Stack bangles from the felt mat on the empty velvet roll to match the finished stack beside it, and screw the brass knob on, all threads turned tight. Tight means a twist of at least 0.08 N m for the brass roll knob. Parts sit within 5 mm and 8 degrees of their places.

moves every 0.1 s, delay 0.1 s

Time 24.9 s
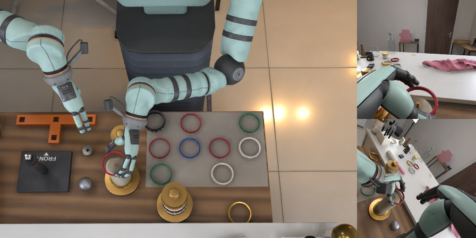C568 R436739353500600500535500406081t513490603i518589604m503590605e365698414 L454772330436567462456508589063t513498604i517425606m504420605e535767400

L501518501
L501523501e503503502
L501529501e504503502
L501536501e502505504
L501539501e499505506
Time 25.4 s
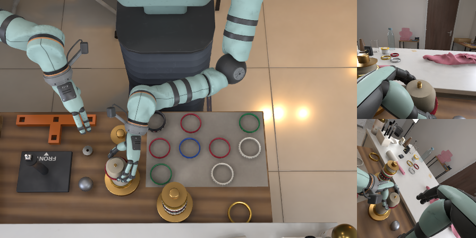C568 R437739353500600500535500406081t513490603i518589604m503590605e365698414 L454787329436567462456508589063t513498604i518425606m504420605e537770402

L501537502e498505506
L501531502t500498500m500502500e497503504
L501522501t500499500m500501500
L501513501t500501500i500499500m500499500
L501505502t500501500m500498500
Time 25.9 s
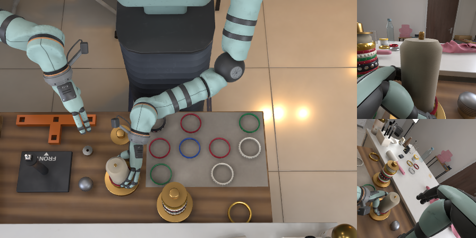C568 R437739353500600500535500406081t513490603i518589604m503590605e365698414 L454805330436567462456508589064t513499604i518424605m503420605e535772405

Lt500502500i500498500m500498500
L501498501t500503500i500497500m500497500
Lt500507500i500493500m500495500
Lt500508500i500491500m500494500
Lt500505500m500497500
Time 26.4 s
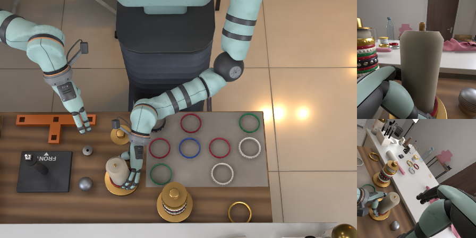C568 R437739353500600500535500406081t513490603i518589604m503590605e365698414 L454806330436567462456508589075t513504604i518418606m503415605e535773405

hold
L506497504
L514493508
L524489513
L535487517500499500500e535511510
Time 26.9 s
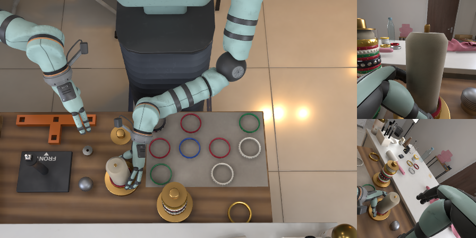C568 R436739353500600500535500406081t513490603i518589604m503590605e365698414 L458804332436567462456508589081t513508604i518413605m503413605e542775407

L543489516500497500500e539509512
L546493511500496500500e537508514
L548497507500494500500e535506515
L549500504500493500500e533504516
L549501503500493500500e532502517
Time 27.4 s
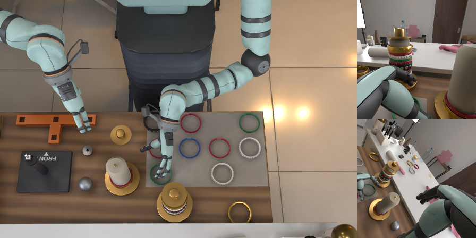C568 R437739353500600500535500406081t513490603i518589604m503590605e365698414 L482801338439567458449508586081t513508604i518413605m503413605e563780415

L549501503499493500500e531501517
L549501503499493500500e531499517
L549500503500493500500e530497516
L549500503500493500500e529495517
L548501503500493500500e527494517
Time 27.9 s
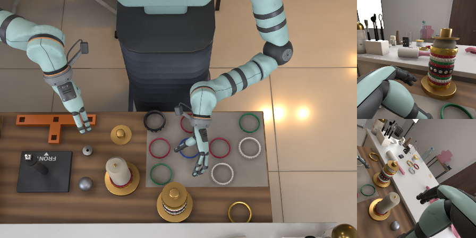C568 R437739353500600500535500406081t513490603i518589604m503590605e365698414 L509802339445567450439508579081t513508604i518413605m503413605e580778425

L548501502500492500500e526492517
L547501502500492500500e525491516
L540500503500494500500
L531500503500496500500
L519499501500497500500
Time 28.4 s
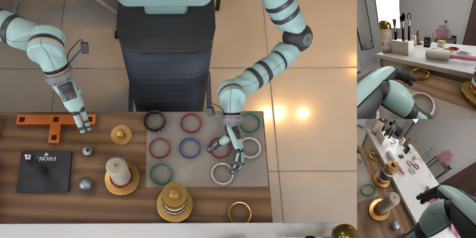C568 R437739353500600500535500406081t513490603i518589604m503590605e365698414 L532803340451567444430508571081t513508604i518413605m503413605e591775433

hold
hold
hold
hold
hold
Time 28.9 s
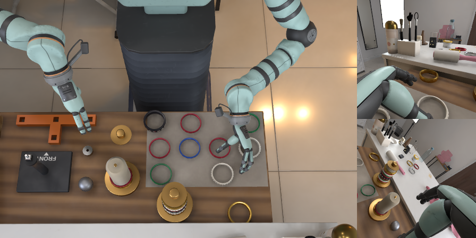C568 R437739353500600500535500406081t513490603i518589604m503590605e365698414 L537803340453567443428508569081t513508604i518413605m503413605e593774434

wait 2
L493503494
L487509487499500500500
L487517485e484506486
L489522488e486505488
L494518494
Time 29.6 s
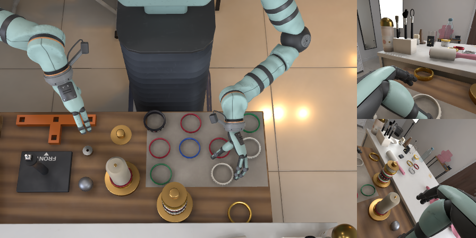C568 R437739353500600500535500406081t513490603i518589604m503590605e365698414 L533807335453567442428508569081t513508604i518413605m503413605e588776430

L499512500
L501505502
L501500501
hold
Lt500494500i500505500m500506500
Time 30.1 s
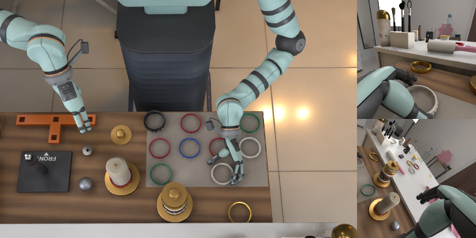C568 R437739353500600500535500406081t513490603i518589604m503590605e365698414 L531814334453567442428508569081t513508604i518413605m503413605e585778429

hold
Lt500495500i500505500
Lt500498500i500503500m500501500
Lt500495501i500504501m500503501
Lt500498500i500502500m500503500
Lt500497500i500502500m500501500
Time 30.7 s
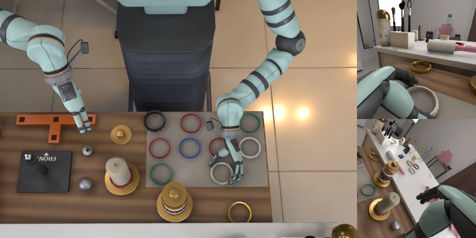C568 R437739353500600500535500406081t513490603i518589604m503590605e365698414 L531814334453567442428508569067t513500605i518421606m503419605e585778429

L500499501t500492500i500504500m500503500
Lt500486501i500507501m500504500
Li500507501m500505500
Lt500490500i500505500m500507500
Lm500510500
L500492501t499490500i500503500m500511500
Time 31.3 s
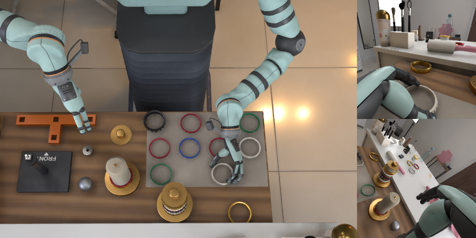C568 R437739353500600500535500406081t513490603i518589604m503590605e365698414 L531814334453567442428508569060t513496605i518429606m503417605e585778429

L499480501t499492500i499500500m500508500
L491470502500501500500t499496500i500498500m501506500e502495493
L476464503500503500500t499498500i500496500
L463465504500505500500t499499500i500496500m501505500
L456468505500506500500t499499500i500496500e479503483
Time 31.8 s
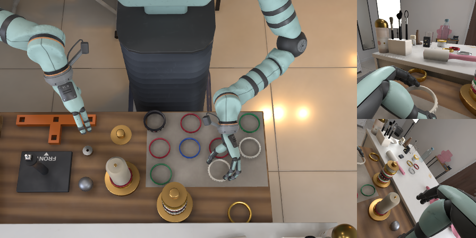C568 R437739353500600500535500406081t513490603i518589604m503590605e365698414 L524801334451567444430508571062t513497605i517428606m503418605e582777425

L454471506500507500500t499499500m500504500e476502481
L453473506500507500500t499495500i500500499m500505500e472503482
L453472506500506500500t500490500i500504500m500506500e469502481
L453472506500506500500t500489500i500505500m500507500e467500481
L453472506499507500500t500492500i500503500m500506500e466498481
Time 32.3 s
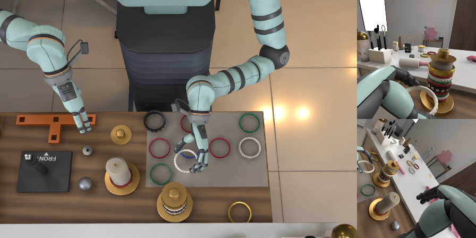C568 R437739353500600500535500406081t513490603i518589604m503590605e365698414 L498785337445567450439508579062t513497605i517427606m503419605e566778415

L453472506499507501500t500495500i500499500e465496482
L453473504500507501500t500497500i500497500m501505500e464493482
L453474502500507500500t500498500e463489481
L453480496500506500500i500497499e464484480
L453488486500506501500t500498500e467479478
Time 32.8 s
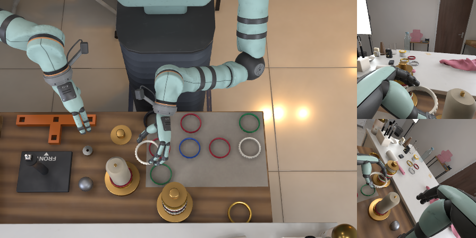C568 R437739353500600500535500406081t513490603i518589604m503590605e365698414 L470772339439567458449508586063t513498604i517427606m504419605e545773405

L460495481500506501500m500504500e473478479
L473500482500504500500t500498500i500499500e481482484
L486500487
L496499495499501501500
Li500499500
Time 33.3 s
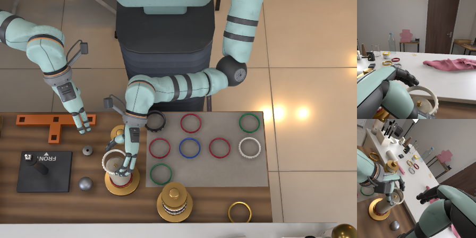C568 R436739353500600500535500406081t513490603i518589604m503590605e365698414 L454771330437568462455508589065t513499604i517425605m504419605e536766398

hold
hold
L501499500
L501500500
L501505500
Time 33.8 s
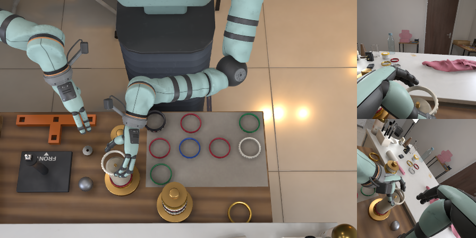C568 R437739353500600500535500406081t513490603i518589604m503590605e365698414 L454771330436567462456509589065t513499604i518424605m504419605e536766398

L502510500
L502514500
L501517501
L501522501e503503502
L501527501e503503503
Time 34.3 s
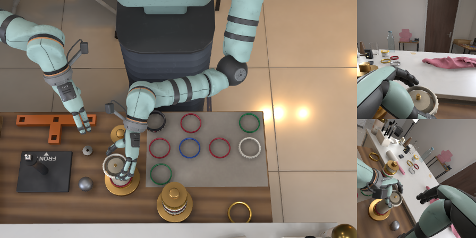C568 R437739353500600500535500406081t513490603i518589604m503590605e365698414 L454779329436567462456508589065t513499604i518424605m504419605e537768399

L502533501e501505505
L501537501e499506506
L501536502e497505506
L501530502t500498500m500502500e497504505
L501521501t500499500m500501500e497502503
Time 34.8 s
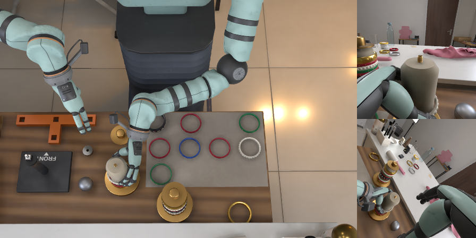C568 R437739353500600500535500406081t513490603i518589604m503590605e365698414 L454797329436567462456509589065t513499604i518424605m504419605e537770402

L502513501t500501500m500499500
L501504501t500502500i500498500m500499500
L501500501t500503500i500497500m500498500
Lt500503500i500496500m500497500
Lt500506500i500493500m500494500
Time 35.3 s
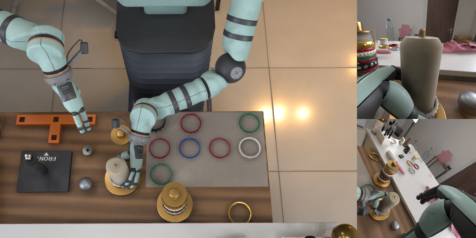C568 R437739353500600500535500406081t513490603i518589604m503590605e365698414 L454804329436567462456509589069t513502604i518422605m504418605e536771403

Lt500507500i500492500m500494500
Lt500505500m500497500
Li500498500m500501500
Lm500501500
Lt500499500
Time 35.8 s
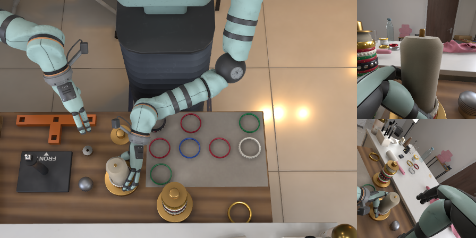C568 R437739353500600500535500406081t513490603i518589604m503590605e365698414 L454804329436567462456508589081t512509604i518413605m504413605e536771403

hold
Li500501500
L501498501
L507496505
L517494510
L528492515500498500500
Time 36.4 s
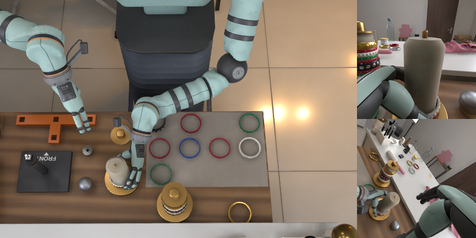C568 R436739353500600500535500406081t513490603i518589604m503590605e365698414 L456803331436567462456508589081t513508604i518414605m504413605e538772404

L537492520500494500500e530515516
L536494519500489500500e521515519
L527497512500485500500
L520500507500482500500
L517502506500481500500
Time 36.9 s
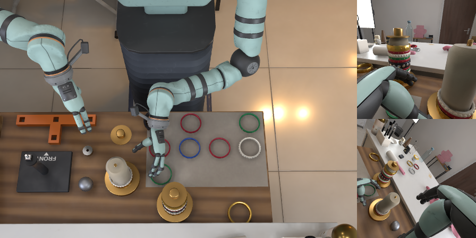C568 R437739353500600500535500406081t513490603i518589604m503590605e365698414 L474801339445567449438508578081t513508604i518414605m504413605e547781415

L516502506500481500500
L517501506500481499500
L518501506500481499500e482505514
L517501506500481500500e483502509
L514501505500483500500e486500505
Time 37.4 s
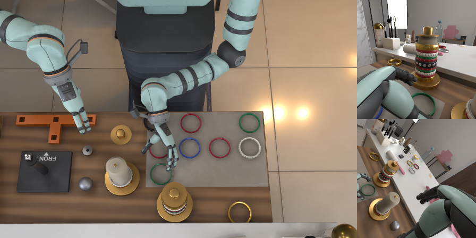C568 R437739353500600500535500406081t513490603i518589604m503590605e365698414 L483802341466567434414508551081t513508604i518414605m504413605e538785424

L511501504500488499500e490500502
L507500502500493499500e494500501
L503499501500496500500e497499500
L501498501
hold
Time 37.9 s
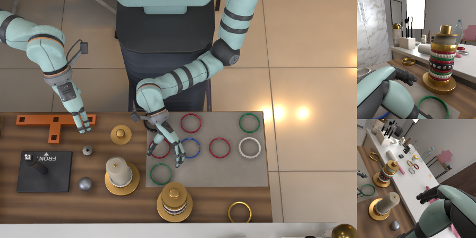C568 R437739353500600500535500406081t513490603i518589604m503590605e365698414 L487803342476567430409508540081t513508604i518414605m504413605e535785425

hold
L497503492e500494488
L494509483499501500500e499489478
L494517480e496488480
L495521483e490491488
L498518492e490496497
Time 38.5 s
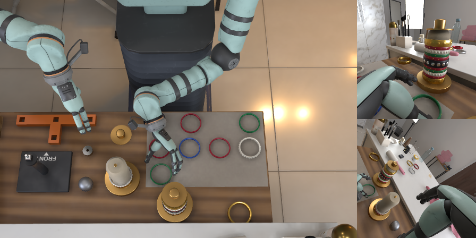C568 R437739353500600500535500406081t513490603i518589604m503590605e365698414 L484809334476567430409509540081t513508604i518414605m504413605e533781417

L500512499e494500502
L501506502
hold
hold
Lt499495500i500504500m500503500
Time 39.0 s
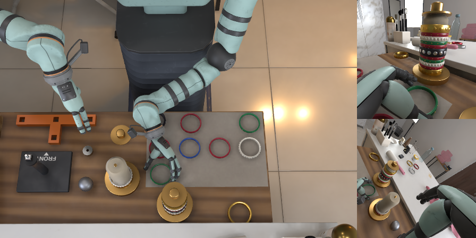C568 R437739353500600500535500406081t513490603i518589604m503590605e365698414 L484814333475567430409509540081t513508604i518414605m504413605e531781418

Lt499493500i500506500m500506500
Lt499493500i500506500
Lt499494500i500505500m500506500
Lm500506500
Lt499494501i500503501m500502501
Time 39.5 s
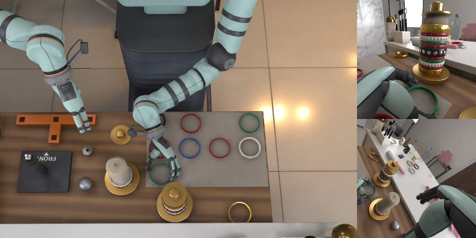C568 R437739353500600500535500406081t513490603i518589604m503590605e365698414 L483814333475567430409509540068t513501604i518422605m504419605e531781418

Lt500489501i500506501m499503501
Lt500488500i500506500
Lt500488500i500506500m499505500
Lt499489500i500505500m500507500
L501497500t499494500i500501500m500505500
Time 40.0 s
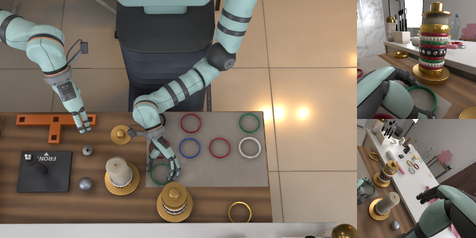C568 R436739353500600500535500406081t513490603i518589604m503590605e365698414 L483814333475567430409509540059t514495605i517430606m504418605e531781418

L502488500t499497500i500498500e502499497
L501477500500501501500t499498500i500496500m500504500e507498493
L499465500500505501500t499499500i500496500e513497489
L497457500500510500500t499499500i500497500m500503500e517497489
L497457500500514500500t500499500i500497500e519496489
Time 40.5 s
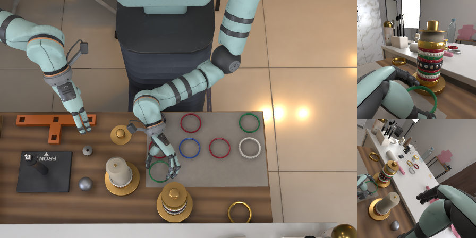C568 R437739353500600500535500406081t513490603i518589604m503590605e365698414 L482800333469567432412508548062t513497604i517426606m504418605e537780414

L496461500499516500500t500499500e520494488
L495463499499517500500m500503500e520491486
L495463499500517500500t500496500i500502500m500505500e519489483
L495463499500517500500t500494501i500504500m500506500e520484479
L492465498499517500500t500493500e518482478
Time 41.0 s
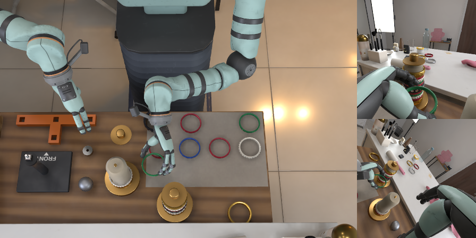C568 R437739353500600500535500406081t513490603i518589604m503590605e365698414 L479780333450567445432508573062t513497604i517426606m503419605e548775406

L482469497499517500500t500494500i500502500m500504500e507481479
L472475497500516500500t500496500i500499500e495480480
L462486497500512501500t500497500m500503500e484481482
L458497496500509501500t499498500i500498500
L465501497500506500500
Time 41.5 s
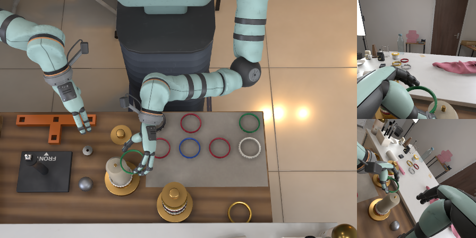C568 R437739353500600500535500406081t513490603i518589604m503590605e365698414 L461770330437567460453508588062t513497604i518427606m503418605e543765396

L476501499500504500500t499499500i500498499
L488500500
Li500499500
Li500499500
Lm500502500
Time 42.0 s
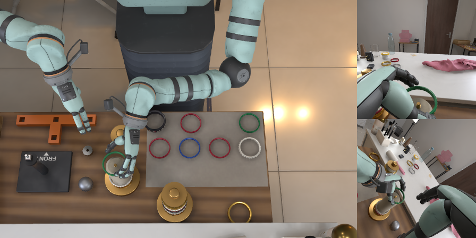C568 R437739353500600500535500406081t513490603i518589604m503590605e365698414 L454771330436567462456508589063t512498604i518425605m503419605e538763395

L501500501
L500506501t500498500
L500513501
L501518501e502502501
L501521501e503502501
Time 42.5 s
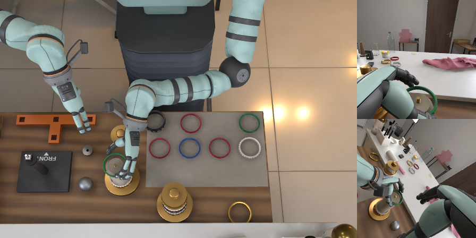C568 R436739353500600500535500406081t513490603i518589604m503590605e365698414 L454777330436567462456508589064t512498604i518424605m503419605e539764396

L501529501e501505504
L501537501e500507507
L501539501e498507507
L501537502t500499500e496506506
L501527502m500501500
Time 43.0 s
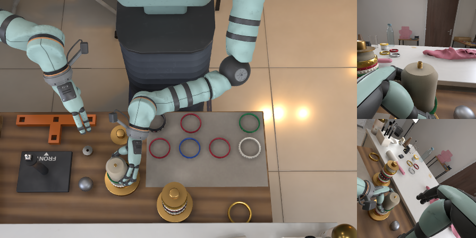C568 R437739353500600500535500406081t513490603i518589604m503590605e365698414 L454797330436567462456509589064t512498604i518424605m503419605e539768399

L501516501t500501500m500499500
L501507501t500501500i500499500m500498500
Lt500502500i500497500m500498500
Lt500503500i500496500m500497500
Lt500507500i500493500m500494500
Lt500509500i500492500m500494500
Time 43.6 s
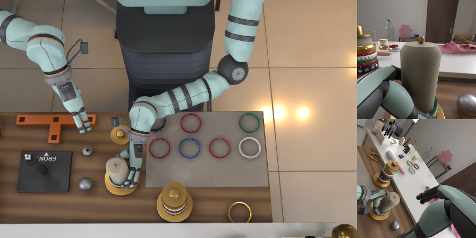C568 R437739353500600500535500406081t513490603i518589604m503590605e365698414 L454802330436567462456508589072t512502604i518419605m503414605e538769400

Lm500496500
Lt500503500m501500500
Lm500502500
hold
L502498502
L510497507m500501500
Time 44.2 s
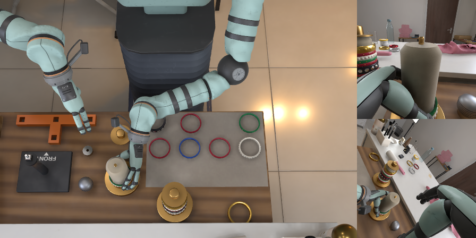C568 R437739353500600500535500406081t513490603i518589604m503590605e365698414 L454801329436567462456508589081t512508604i518413605m503412605e538769400

L521497512i500501500
L533497517e535511509
L542498521e543510512
L547499520e547508515
L549500518e547504516
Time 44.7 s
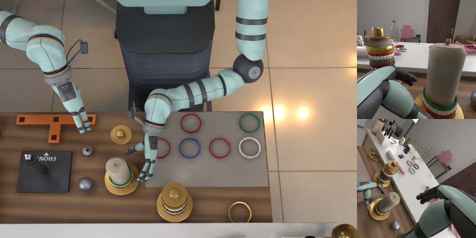C568 R437739353500600500535500406081t513490603i518589604m503590605e365698414 L467801337436567462456508589081t512508604i518414605m503413605e553773405

L548501517e546500516
L548501516e546496518
L549501515e546493519
L550501515e545489520
L550501515e543486522
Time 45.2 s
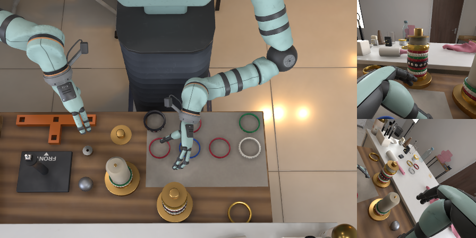C568 R437739353500600500535500406081t513490603i518589604m503590605e365698414 L494801346436567462456508590081t512508604i518414605m503413605e579773415

L549501515e541483523
L548502515e539480524
L548501515e536477525
L548500515e533475526
L545501515e529476526
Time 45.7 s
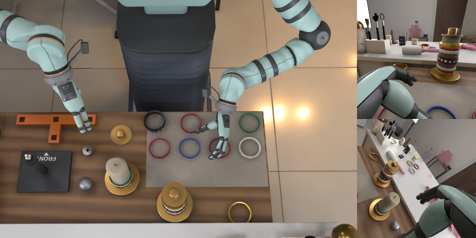C568 R437739353500600500535500406081t513490603i518589604m503590605e365698414 L524802355436567463456508590081t512508604i518414605m503413605e605760432

L536501512e520483524
L524500508e511492520
L513499504
L504499502500499500500
hold
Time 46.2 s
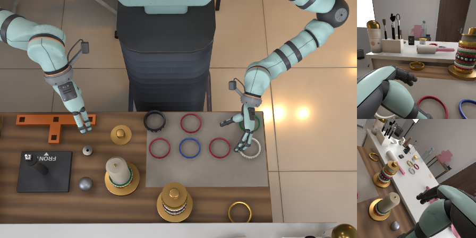C568 R437739353500600500535500406081t513490603i518589604m503590605e365698414 L538803360436567463456508590081t512508604i518414605m503413605e611755440

hold
hold
hold
L499499501
hold
hold
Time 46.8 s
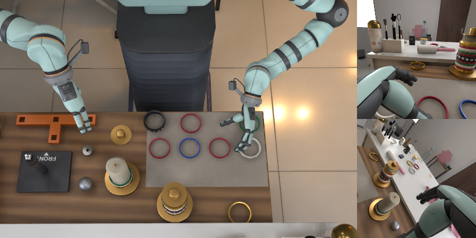C568 R437739353500600500535500406081t513490603i518589604m503590605e365698414 L538803359436567462456508589081t512508604i518414605m503413605e611755440

hold
L491503496
L483509491
L483516490
L486521493
L491518496e488513496
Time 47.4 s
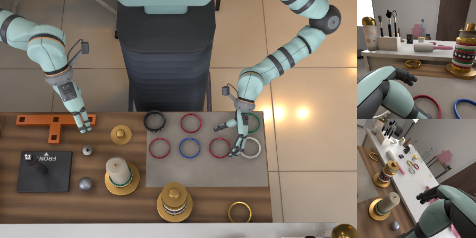C568 R437739353500600500535500406081t513490603i518589604m503590605e365698414 L532809356436567462456508589081t512508604i518414605m503413605e604764437

L497512500e494507499
L500506502e498503501
hold
hold
Lt500496500i500504500m500503500
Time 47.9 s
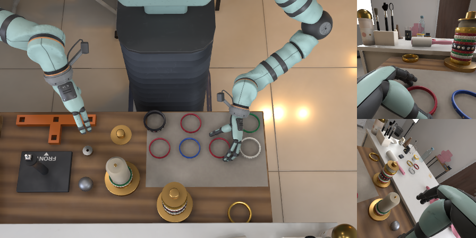C568 R437739353500600500535500406081t513490603i518589604m503590605e365698414 L530814355436567462456508589081t513508604i518414605m504413605e603765437

Lt500493500i500507500m500506500
hold
Lt499494500i500505500m499506500
Lt499495500m499506500
Lm499501500
